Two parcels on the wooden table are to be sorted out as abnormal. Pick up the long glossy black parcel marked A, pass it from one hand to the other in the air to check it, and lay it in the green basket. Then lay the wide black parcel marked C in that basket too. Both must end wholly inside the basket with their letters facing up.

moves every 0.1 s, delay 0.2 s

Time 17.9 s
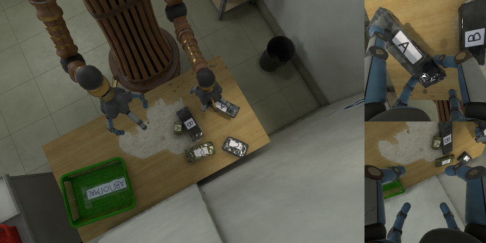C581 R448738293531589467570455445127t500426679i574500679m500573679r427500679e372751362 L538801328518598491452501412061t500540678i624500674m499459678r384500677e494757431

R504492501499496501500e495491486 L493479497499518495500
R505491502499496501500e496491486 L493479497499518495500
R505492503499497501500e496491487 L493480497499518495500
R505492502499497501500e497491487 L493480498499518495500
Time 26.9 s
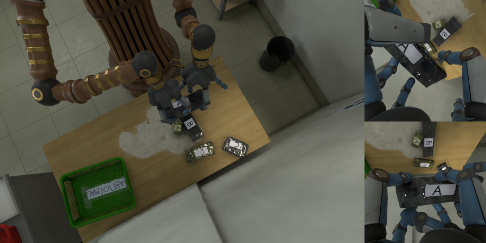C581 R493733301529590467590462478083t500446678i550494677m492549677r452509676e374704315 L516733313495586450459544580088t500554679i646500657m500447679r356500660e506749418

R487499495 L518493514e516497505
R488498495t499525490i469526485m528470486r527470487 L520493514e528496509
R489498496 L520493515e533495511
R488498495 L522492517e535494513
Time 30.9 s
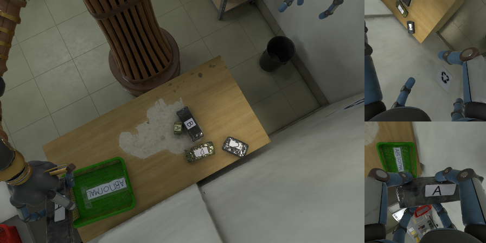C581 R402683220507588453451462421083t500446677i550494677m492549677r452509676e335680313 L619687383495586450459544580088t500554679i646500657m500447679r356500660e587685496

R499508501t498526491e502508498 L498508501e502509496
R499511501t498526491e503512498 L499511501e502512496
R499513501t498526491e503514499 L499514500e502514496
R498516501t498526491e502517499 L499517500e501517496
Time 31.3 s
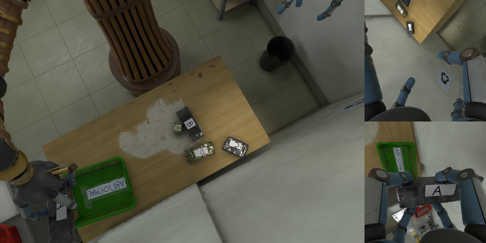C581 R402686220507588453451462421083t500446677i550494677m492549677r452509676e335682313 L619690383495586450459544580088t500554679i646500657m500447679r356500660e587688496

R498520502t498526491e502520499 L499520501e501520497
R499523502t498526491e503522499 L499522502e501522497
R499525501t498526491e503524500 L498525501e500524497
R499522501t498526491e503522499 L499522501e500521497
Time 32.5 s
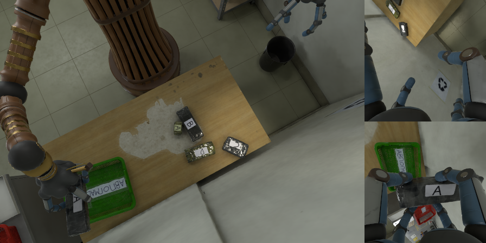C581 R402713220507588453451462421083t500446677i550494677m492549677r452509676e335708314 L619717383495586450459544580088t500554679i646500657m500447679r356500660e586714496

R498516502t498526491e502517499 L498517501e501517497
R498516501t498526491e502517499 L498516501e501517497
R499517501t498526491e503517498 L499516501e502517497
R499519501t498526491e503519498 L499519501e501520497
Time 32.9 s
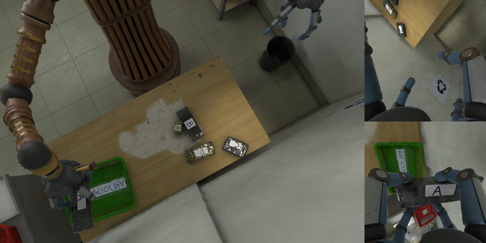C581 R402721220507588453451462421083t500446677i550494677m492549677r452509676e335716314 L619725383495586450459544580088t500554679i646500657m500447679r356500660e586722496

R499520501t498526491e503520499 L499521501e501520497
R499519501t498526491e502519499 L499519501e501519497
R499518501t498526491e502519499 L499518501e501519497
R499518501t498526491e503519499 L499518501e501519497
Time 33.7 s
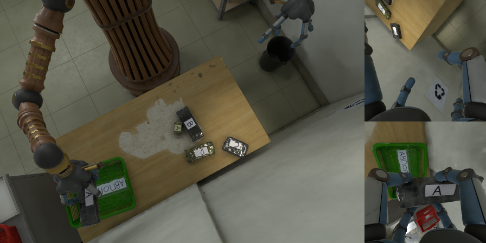C581 R402738220507588453451462421083t500446677i550494677m492549677r452509676e335733314 L619742383495586450459544580088t500554679i646500657m500447679r356500660e586739496

R499519501t498526491e502520499 L499520500e501520497
R499520501t498526491e502521499 L499520501e501521497
R499521501t498526491e502522499 L499521501e501522497
R499521501t498526491e502521499 L499520501e501521497
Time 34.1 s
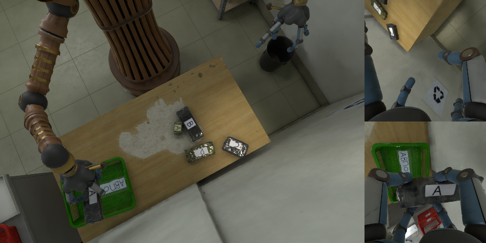C581 R402748220507588453451462421083t500446677i550494677m492549677r452509676e335742314 L619752383495586450459544580088t500554679i646500657m500447679r356500660e586749496

R499519501t498526491e502520499 L499520501e501520497
R498518501t498526491e502520499 L499519501e501520497
R499520501t498526491e502521499 L498520501e501520497
R499521501t498526491e502521499 L498520501e501520497
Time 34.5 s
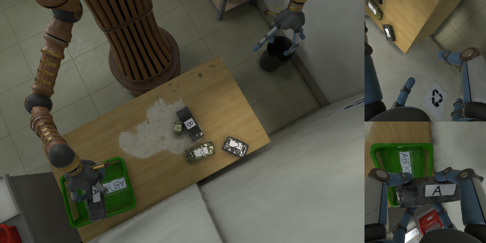C581 R402757220507588453451462421083t500446677i550494677m492549677r452509676e335752314 L619761383495586450459544580088t500554679i646500657m500447679r356500660e586758496

R499520501t498526491e502521499 L499520500e501520497
R499519501t498526491e502520499 L500520500e501520497
R499519501t498526491e502520499 L499519501e501520497
R499519501t498526491e502520499 L499519501e501520497
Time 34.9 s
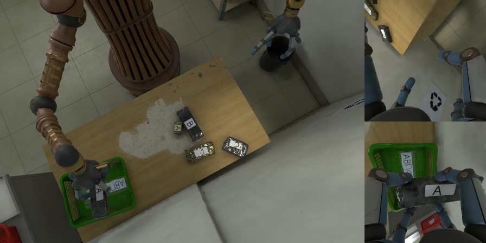C581 R402766220507588453451462421083t500446677i550494677m492549677r452509676e335761314 L619770383495586450459544580088t500554679i646500657m500447679r356500660e586767496

R499519501t498526491e502520499 L499519501e501520497
R499517501t498526491e503519499 L499518501e501518497
R499514501t498526491e503516498 L499515501e502516497
R499511501t498526491e502513498 L499511501e503513497
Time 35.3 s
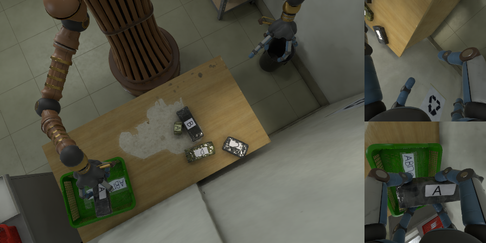C581 R402775220507588453451462421083t500446677i550494677m492549677r452509676e335770314 L619779383495586450459544580088t500554679i646500657m500447679r356500660e586776496

R499508501t498526491e502510498 L499507501e502509497
R499504501t498526491 L499504500
Rt498526491
Rt498526491
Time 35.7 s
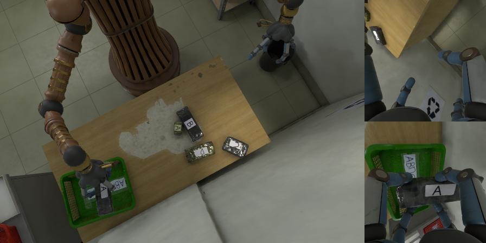C581 R402780220507588453451462421083t500446677i550494677m492549677r452509676e335776313 L619784383495586450459544580088t500554679i646500657m500447679r356500660e587782496

Rt498526491 L499500501
Rt498526491
Rt498526491
R499500500500500500500t498526491
R499502500502500500500t498526491
R499505500504500500500t498526491
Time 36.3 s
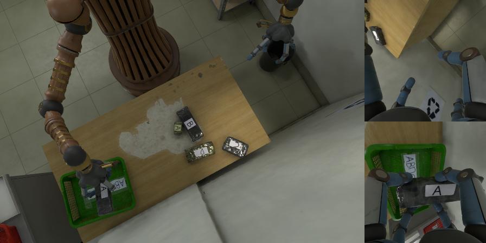C581 R402780220507588453451462421083t500446677i550494677m492549677r452509676e335777313 L619784383495586450459544580088t500554679i646500657m500447679r356500660e587783496

R499511500507500501500t498526491e503490496
R499517499511500501500t498526491e502483495
R498522498514500501500t498526491e506479493
R499525498515499501500t498526491e510479492
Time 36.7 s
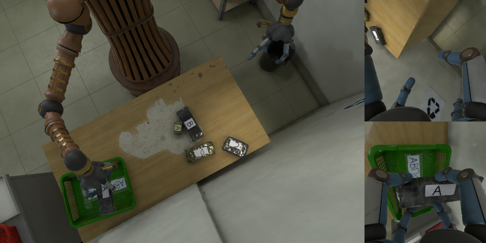C581 R402785220506592461452468418083t500446677i550494677m492549677r452509676e336775313 L619784383495586450459544580088t500554679i646500657m500447679r356500660e587783496

R499527499513499501500t498526491e507481494
R498529500511500501500t498526491e508488495
R498531500507500500500t498526491e508504498
R499534500503500499500t498526491e506516500
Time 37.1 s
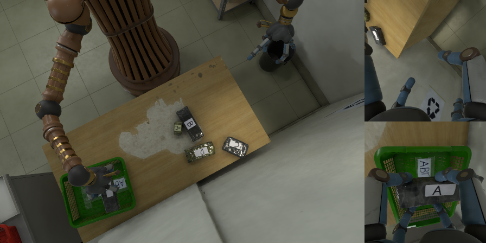C581 R402797220504598482453486413083t500446677i550494677m492549677r452509676e338766310 L619784383495586450459544580088t500554679i646500657m500447679r356500660e587783496

R499536501501500500500t498526491e502520503
R499535501t498526491e501520504
R499532501t498526491e501518504
R499527501t498526491e500515504
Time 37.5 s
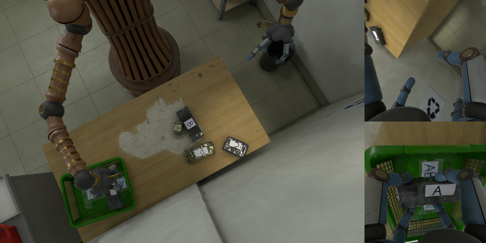C581 R402813220504599487453491412083t500446677i550494677m492549677r452509676e340770310 L619784383495586450459544580088t500554679i646500657m500447679r356500660e587783496

R499521501t498526491
R500514501t498526491
R500508501t498526491
R499505501t499520494i475518490m520475490r524478491
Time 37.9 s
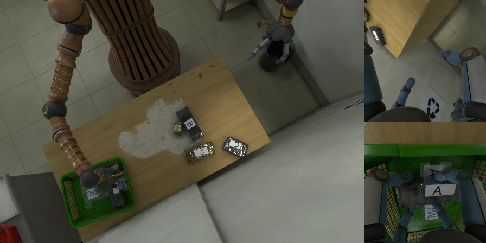C581 R402824220504599487453491412083t500446677i550494677m492549677r452509676e340777312 L619784383495586450459544580088t500554679i646500657m500447679r356500660e587783496

Rt500507498i492504498m504492498r508496498
Rt500499500i501500500m500501500r500501500
Rr499500500
Rt500498500i502501500m501502500r498498500
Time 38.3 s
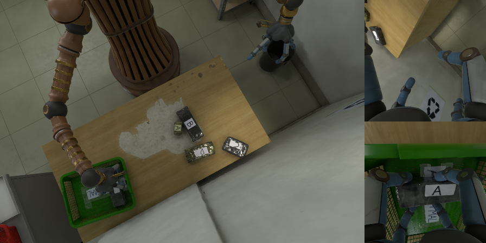C581 R402826220505599486453490412084t500446678i550493677m491549677r451510677e339779312 L619784383495586450459544580088t500554679i646500657m500447679r356500660e587783496

Rt500498500i502502500m501502500r498498500
Rt500494500i508503501m503508501r493496500
Rt500486500i516505501m505517501r483495501
Rt500488501i518506502m507516502r480494502
Rt500494501i510504501m506510501r488493501
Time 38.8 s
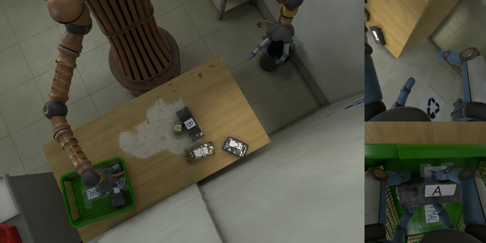C581 R402826220504599487453490412095t500440678i556495677m493555677r446509677e340779312 L619784383495586450459544580088t500554679i646500657m500447679r356500660e587783496

Rt500500501i503502501r497495501
Ri499501500m502500500r502496500
hold
hold
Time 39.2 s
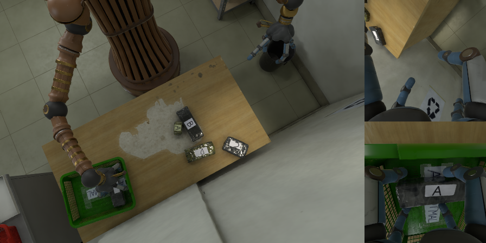C581 R402826220504599487453490412117t500432679i569499679m499568679r431501679e340779312 L619784383495586450459544580088t500554679i646500657m500447679r356500660e587783496

R499495500
R499489500
R499479501
R499470501
R500463501e503478494
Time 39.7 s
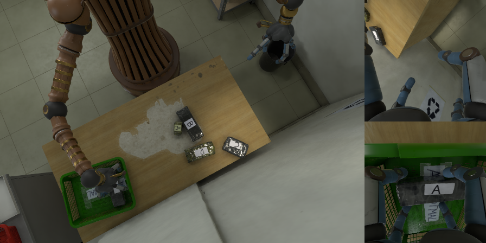C581 R402824220504599487453490412116t500432679i568500679m500568679r432500679e340778312 L619784383495586450459544580088t500554679i646500657m500447679r356500660e587783496

R500460501t500497500i503500500m500503500r497500500e504474493
R501458501500500499500t500492500i508500500m500509500r491500500
R505460502t500486500i514500500m500514500r486500500
R515466504501502497500t500483500i517500500m500517500r483500500e509479495
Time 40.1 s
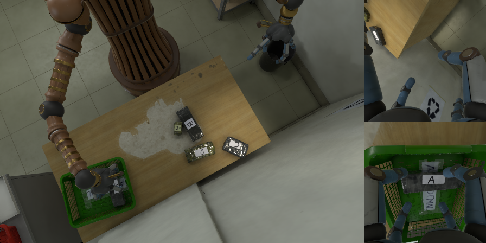C581 R402809220504599487453490412117t500432679i568500679m500568679r432500679e340770310 L619784383495586450459544580088t500554679i646500657m500447679r356500660e587783496

R526472507501503495500e510477494
R535478510501504494500e513485495
R543482513501506492500r497500500e517495495
R548485514501506491500e521502495
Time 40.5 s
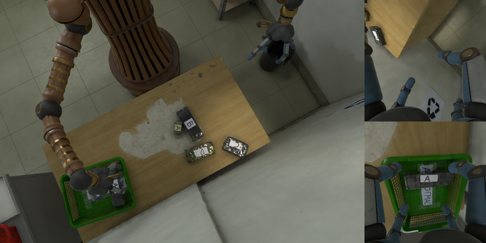C581 R409794221508599487450493414152t500414679i585500679m500585679r415500679e342760308 L619784383495586450459544580088t500554679i646500657m500447679r356500660e587783496

R549486514500506491500e523502494
R549486515500505491500
R548486515501505491500
R549489514501506491500
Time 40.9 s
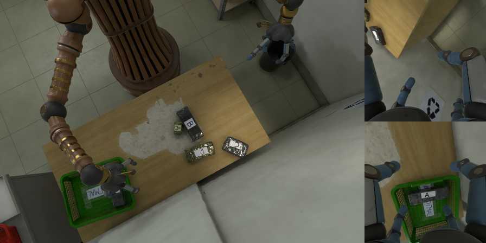C581 R430787226519597487442500419155t500412679i587500679m500587679r412500679e350759306 L619784383495586450459544580088t500554679i646500657m500447679r356500660e587783496

R550493514500506491500e523505497
R550497515500506491500e522507498
R550499515500506490500e522511499
R550502514501505490500
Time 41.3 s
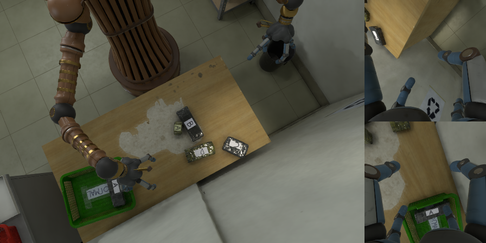C581 R453782232530594485435508424156t500412679i587500679m500587679r412500679e360761304 L619784383495586450459544580088t500554679i646500657m500447679r356500660e587783496

R549502514501505490500
R550502515500506490500
R550502515500506490500
R550502515500506490500
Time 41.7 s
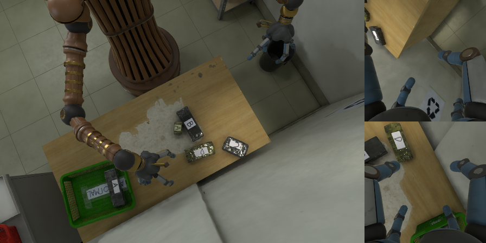C581 R476782238541590483431519431156t500412679i587500679m500587679r412500679e370766303 L619784383495586450459544580088t500554679i646500657m500447679r356500660e587783496

R550502515500506491500
R550502515500506491500
R550503515500506490500e527513506
R550503515500506490500e527510506
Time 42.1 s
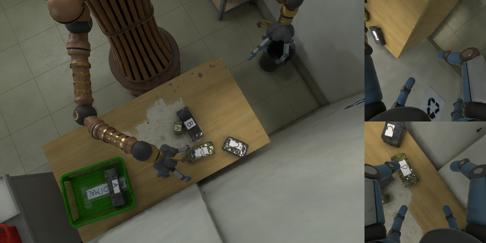C581 R499783244551584479427529438156t500412679i587500679m500587679r412500679e382772305 L619784383495586450459544580088t500554679i646500657m500447679r356500660e587783496

R550502515500506490500e529509507
R550502514499506490500e531510508
R550502514499506490500e532509509
R550502515500506491500e533508511
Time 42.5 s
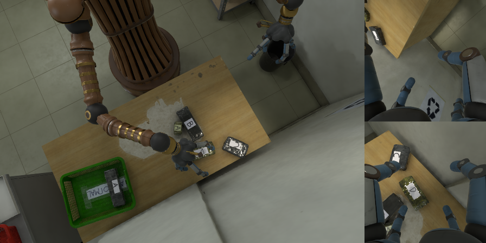C581 R522785250560576475426540445156t500412679i587500679m500587679r412500679e395776307 L619784383495586450459544580088t500554679i646500657m500447679r356500660e587783496

R550503515500506491500e533506512
R549506514499506491500e533508514
R548509514499505492500e533507515
R545515514499504494500e533506516
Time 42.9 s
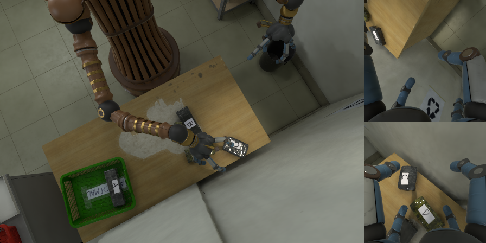C581 R546786255567568470428550452156t500412679i587500679m500587679r412500679e409779311 L619784383495586450459544580088t500554679i646500657m500447679r356500660e587783496

R542521512499503496500e532505517
R536525510e530504517
R529525508e525503516
R519518505499500499500e518502512
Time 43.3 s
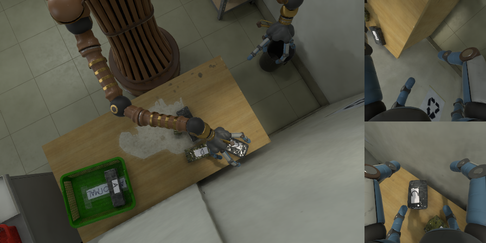C581 R567792261570563466429556457156t500412679i587500679m500587679r412500679e423781317 L619784383495586450459544580088t500554679i646500657m500447679r356500660e587783496

R510511503e511501507
R503504501
R499500500
R498499500
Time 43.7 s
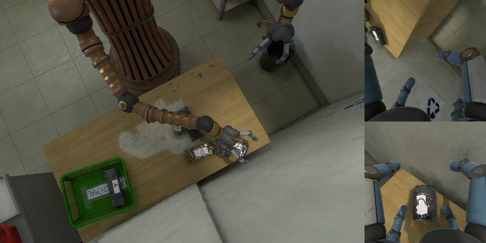C581 R577801263571562465430556456156t500412679i587500679m500587679r412500679e431782322 L619784383495586450459544580088t500554679i646500657m500447679r356500660e587783496

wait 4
R498498500
hold
hold
R498499500
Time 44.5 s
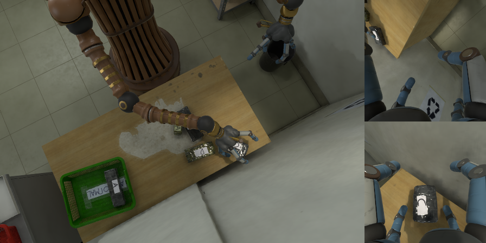C581 R577801263571562465430556456156t500412679i587500679m500587679r412500679e431782322 L619784383495586450459544580088t500554679i646500657m500447679r356500660e587783496

hold
R499500500
R501501500
R503505500
R504511499
R503518500
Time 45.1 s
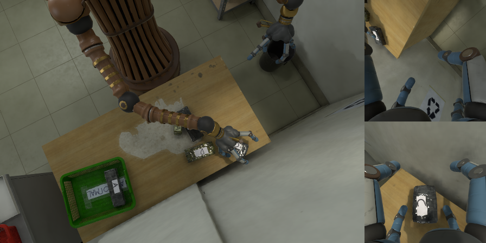C581 R578802263571562465430556456156t500412679i587500679m500587679r412500679e431782322 L619784383495586450459544580088t500554679i646500657m500447679r356500660e587783496

R502523500
R500523500
R499519500
R499514500
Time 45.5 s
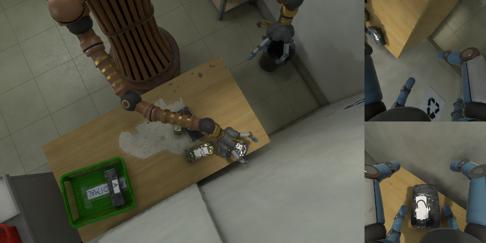C581 R579811262571562465430556456156t500412679i587500679m500587679r412500679e433784324 L619784383495586450459544580088t500554679i646500657m500447679r356500660e587783496

R499507501e503500502
R498502501e502497500
hold
hold
